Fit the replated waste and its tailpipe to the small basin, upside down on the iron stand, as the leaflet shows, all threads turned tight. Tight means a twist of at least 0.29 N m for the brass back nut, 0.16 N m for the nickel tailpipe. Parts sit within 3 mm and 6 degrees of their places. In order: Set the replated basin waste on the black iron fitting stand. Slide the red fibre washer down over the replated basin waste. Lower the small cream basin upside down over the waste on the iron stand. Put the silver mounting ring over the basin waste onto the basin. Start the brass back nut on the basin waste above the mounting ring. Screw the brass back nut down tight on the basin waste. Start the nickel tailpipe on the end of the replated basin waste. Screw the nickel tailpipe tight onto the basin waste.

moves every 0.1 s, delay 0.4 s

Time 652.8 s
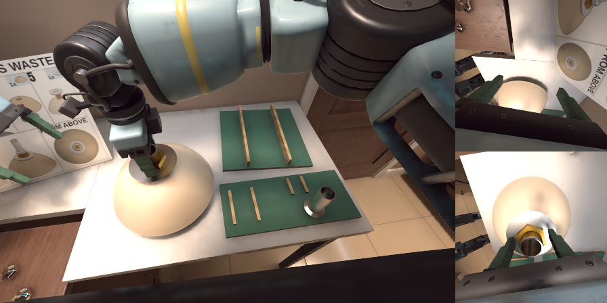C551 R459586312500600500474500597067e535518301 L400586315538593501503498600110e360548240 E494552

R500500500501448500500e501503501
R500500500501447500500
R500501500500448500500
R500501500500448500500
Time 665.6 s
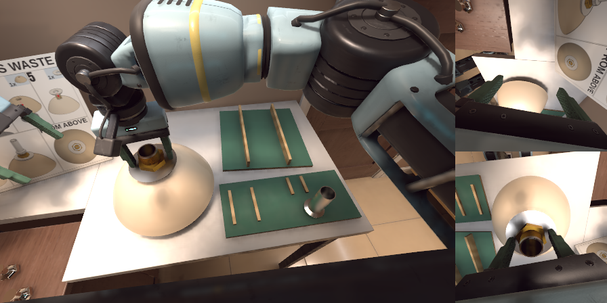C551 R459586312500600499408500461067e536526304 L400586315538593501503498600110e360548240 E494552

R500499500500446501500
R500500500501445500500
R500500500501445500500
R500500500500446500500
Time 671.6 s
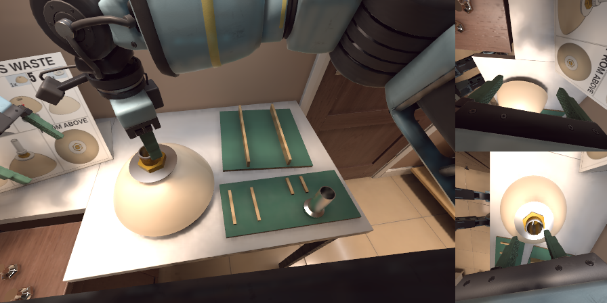C551 R465573311500600500441500581050e540514302 L400586315538593501503498600110e360548240 E494552

R549510493500461499500e547510503
R549510492500461499500e546511500
R549510492500462499500
R549511493500462499500
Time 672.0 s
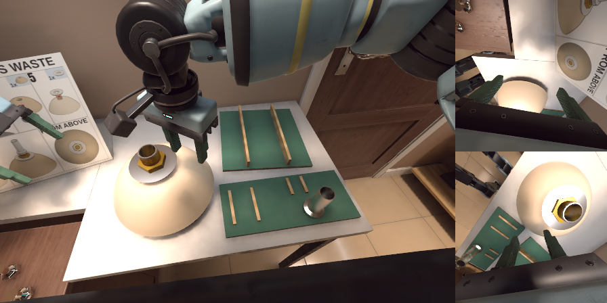C551 R485577308500600500407500537050e559515306 L400586315538593501503498600110e360548240 E494552

R548509493500461499500
R549510492500461499500
R549510493500461499500
R549510493500461499500e548510477
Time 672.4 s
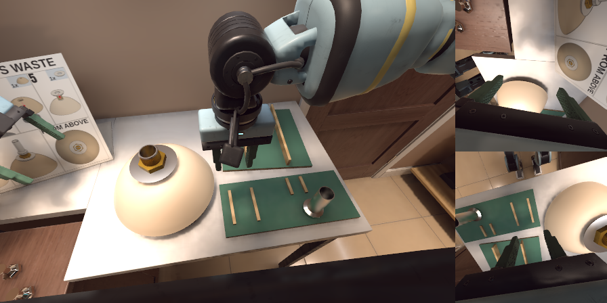C551 R506582305500600500402500479050e581521306 L400587315538593501503498600110e360548240 E494552

R549509493500461499500
R547509492500462499500
R542508493500466499500
R536507495499471499500
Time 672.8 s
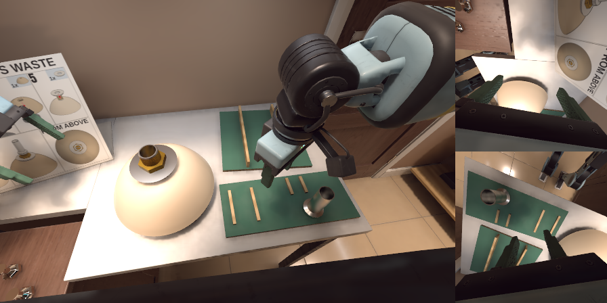C551 R528586301500600501432501427050e602527300 L400586315538593501503498600110e360548240 E494552

R527505496499479500500
R518504497500486500500
R508502499500493499500
R502501500
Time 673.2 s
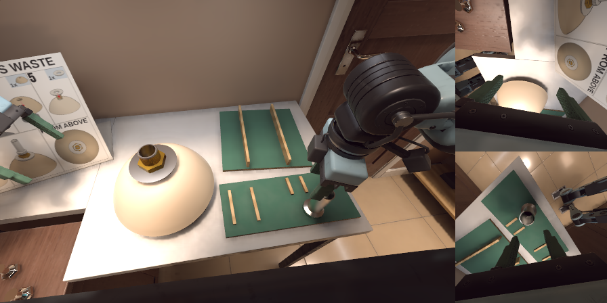C551 R548589298500600501479501402050e622532286 L400586315538593501503498600110e360548240 E494552

R500500500500500500500
hold
hold
R499510500
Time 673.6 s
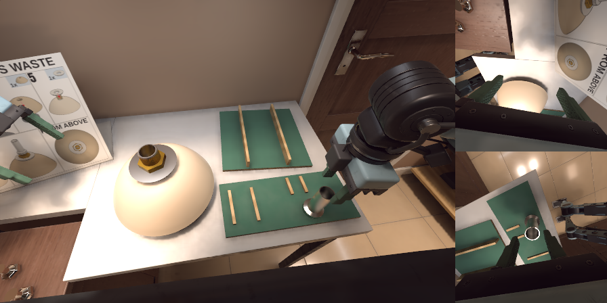C551 R554591297500600500498500400050e629535279 L400586315538593501503498600110e360548240 E494552

R498521499e497504503
R498529499e498508503
R499532500
R501531500
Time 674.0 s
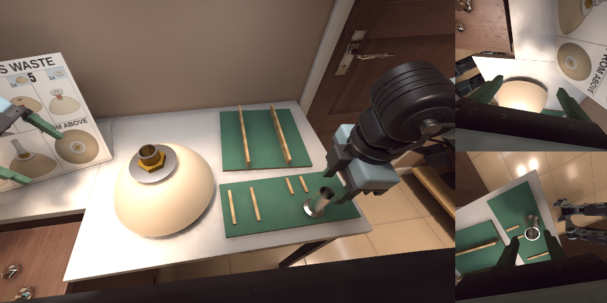C551 R554591297500600501497501400050e629535279 L400586315538593501503498600110e360548240 E494552

R501525500
R500517500
R500511500
R500506500
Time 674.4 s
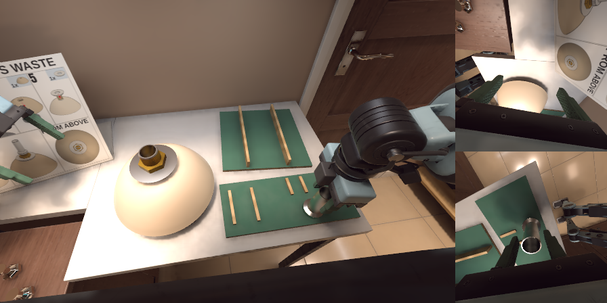C551 R554605297500600500497500400050e629539280 L400586315538593501503498600110e360548240 E494552

hold
hold
R500500500500500500473
hold
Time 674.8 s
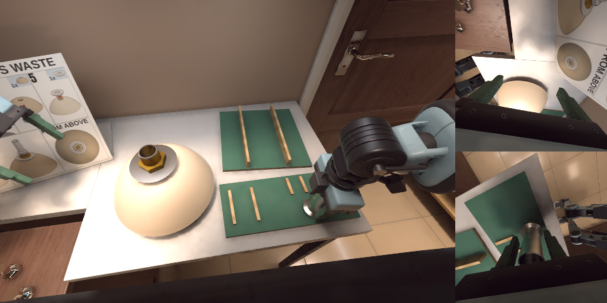C551 R554612297500600500497500400050e628543280 L400586315538593501503498600110e360548240 E494552

hold
hold
hold
hold
R498488500
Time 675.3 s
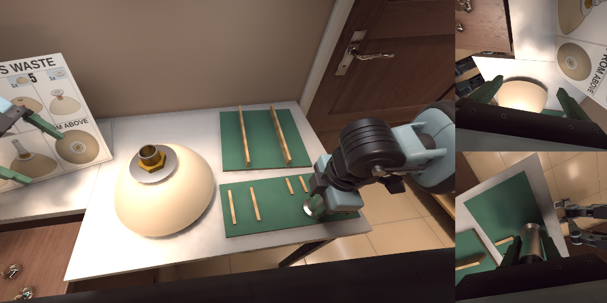C551 R554612297500600500497500400033e628544280 L400586315538593501503498600110e360548240 E494552

R494477501500497500500
R481475503500485500500
R468477505500473500500e474485527
R459477507500465499500e465482533
R455476508500462499500
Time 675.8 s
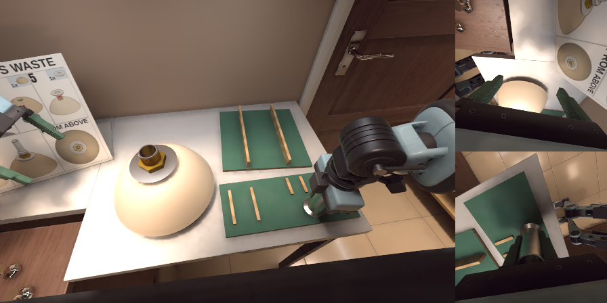C551 R554610297500600500497500400032e628543280 L400586315538593501503498600110e360548240 E494552

R453476507499461500500
R453477507499461501500
R453476508500460501500
R454476507500460500500e454487518
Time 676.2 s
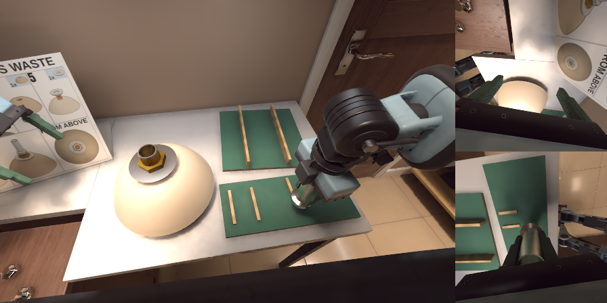C551 R542599299500600500533500406032e618536291 L400586315537593501503498600110e360548240 E494552

R454477507500461500500e455485514
R453476507501461501500
R453476507501460501500
R455477507500460500500
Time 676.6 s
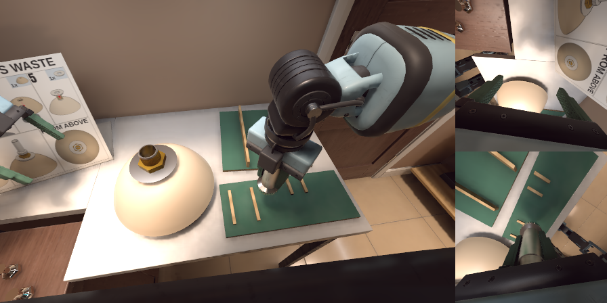C551 R521589302500600500581500442032e598532303 L400586315537593501503498600110e360548240 E494552

R454477508500460500500
R453479508501460500500
R452484508501460501500
R451489507500460501500
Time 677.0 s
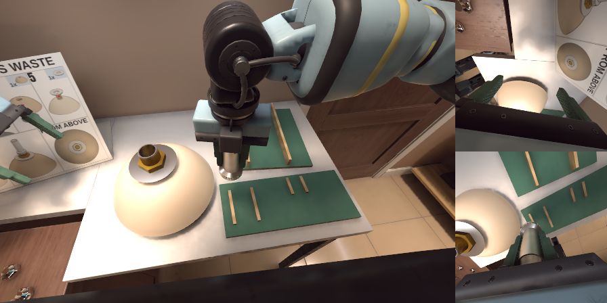C551 R500578305500600500600500499032e577526308 L400586315537593501503498600110e360548240 E494552

R455494507500464500500
R461499507501469500500
R472501505501477501500
R482501503501485501500
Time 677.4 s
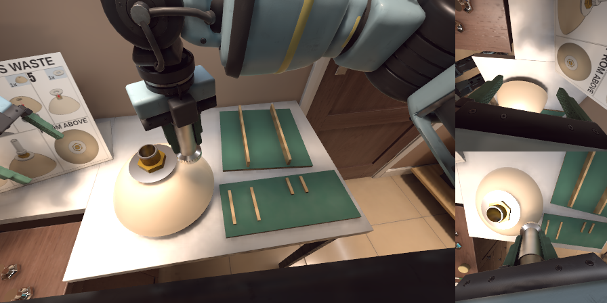C551 R479569309500600500582500557032e555524308 L400586315537593501503498600110e360548240 E494552

R491500503501493500500
R498500501500498500500
hold
hold
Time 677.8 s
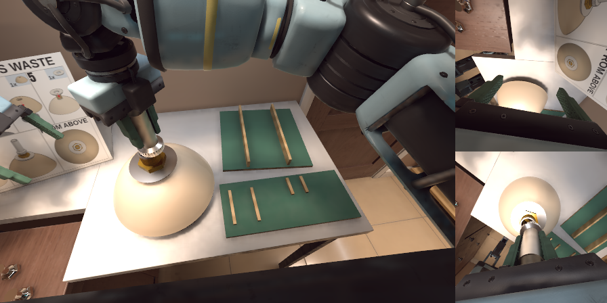C551 R462567312500600499547500588032e537525304 L400586315538593501503498600110e360548240 E494552

R500500500
hold
hold
hold
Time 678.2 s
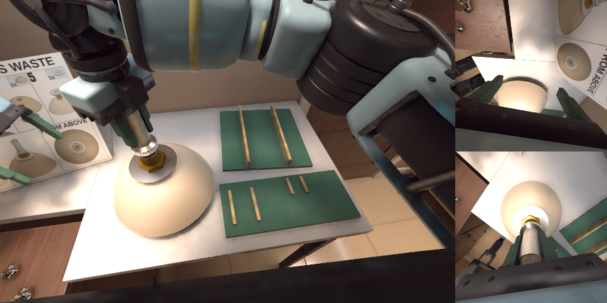C551 R459568312500600500541500591032e535525303 L400586315538593501503498600110e360548240 E494552

R500501500500493500500
R501503500500487500500
R501504499500489500500
R500505500500494500500
R500506500
R500506500500499500500
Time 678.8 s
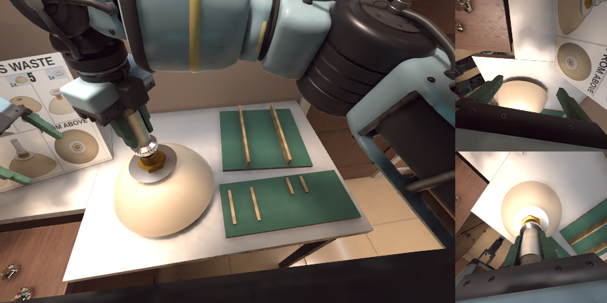C551 R459568312500600500537500593032e535525303 L400586315538593501503498600110e360548240 E494552

R500506500
R500506500
hold
hold
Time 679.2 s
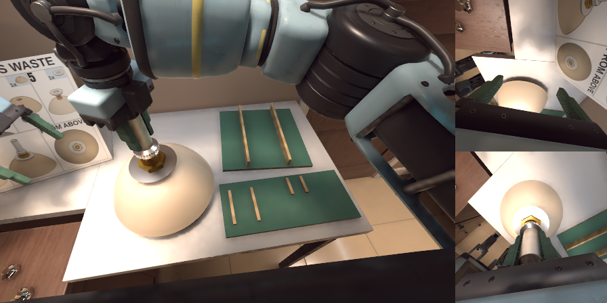C551 R460570312500600500527500596032e535527303 L400586315538593501503498600110e360548240 E494552

hold
R501503500500523500500e502497500
R501503500500546500500
R501503501500553500500
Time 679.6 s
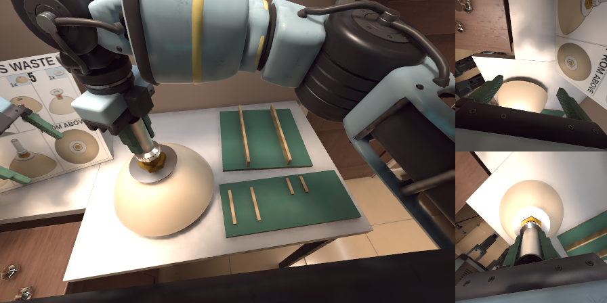C551 R459572312500600500526500596032e535528304 L400586315538593501503498600110e360548240 E494552

R501503501500554500500
R501503501500554500500
R501503500500555500500
R501503500500555500500
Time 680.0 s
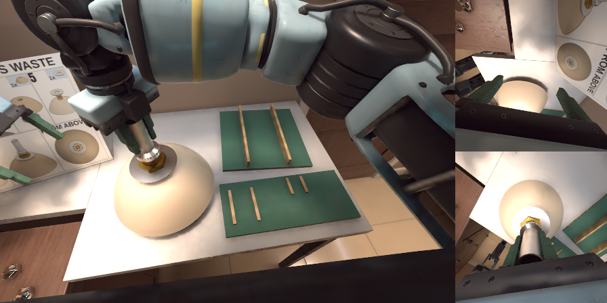C551 R459572312500600500557500582032e535527304 L400586315538593501503498600110e360548240 E494552

R501503500500555500500e502493500
R501502500500554500500
R501502500500554500500
R501502500500554500500
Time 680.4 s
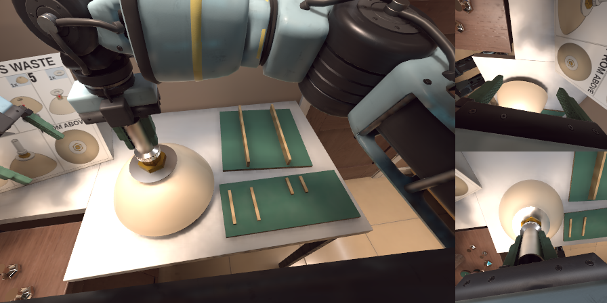C551 R459572312500600500599500514032e535525303 L400586315538593501503498600110e360548241 E494552

R501502500500554500500
R501502500500555500500
R501502500500555500500
R501502500500554500500
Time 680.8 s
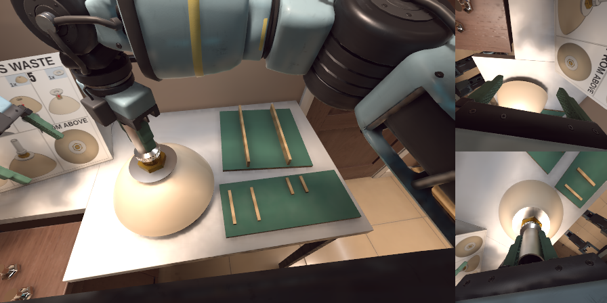C551 R459572312500600500578500437032e536522303 L400586315538593501503498600110e360548240 E494552

R501502500500554500500e501490497
R500502500500554500500
R500502500500555500500
R500502500500555501500
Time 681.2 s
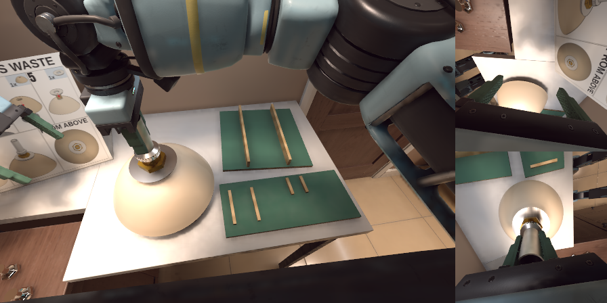C551 R460572312500600500507500400032e536520302 L400586315538593501503498600110e360548240 E494552

R500501500500554501500
R500501500500554500500
R500501500500554501500
R500501500500553501500
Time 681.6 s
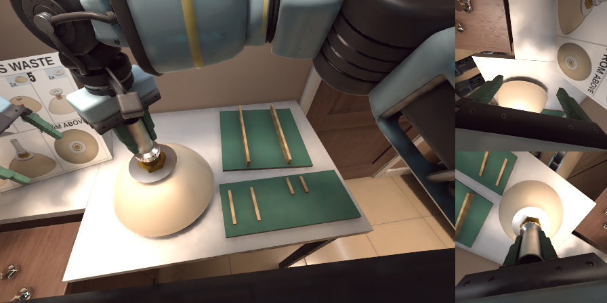C551 R459572312501600500431501428032e535516300 L400586315538593501503498600110e360548240 E494552

R500501500500552500500e501500500
R500501500500551501500
R500501500500551501500e501500501
R500501500500551500500
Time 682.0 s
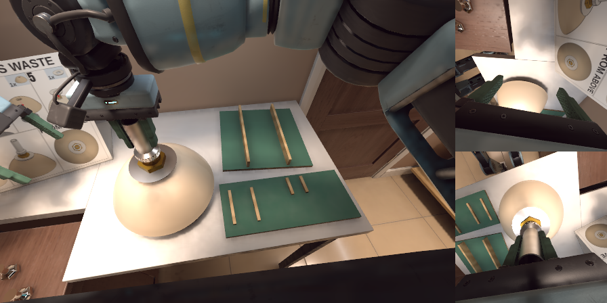C551 R460572312501600500400501502032e535512299 L400586315538593501503498600110e360548240 E494552

R500501500500550501500e501500501
R500501500500535501500
R500501500500515501500
hold
